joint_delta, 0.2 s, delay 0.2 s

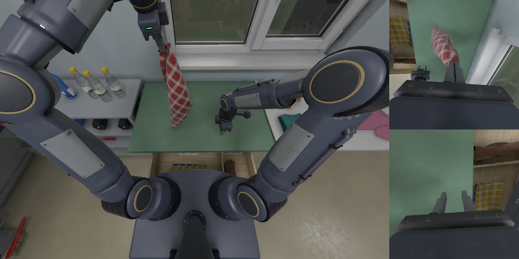R joints -24 27 -12 119 -21 41 -60, 381 -142 882, 0 0 -100, -100 0 0, 36. L joints -9 24 35 59 -36 98 -53, 497 110 1241, 28 -7 -96, 96 9 27, 2. Torso joints 484. Base. Head 0 60. Camera 39 0 1481, 50 0 -87, 0 -100 0

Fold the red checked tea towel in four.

L500500500500500500499498 B500500500
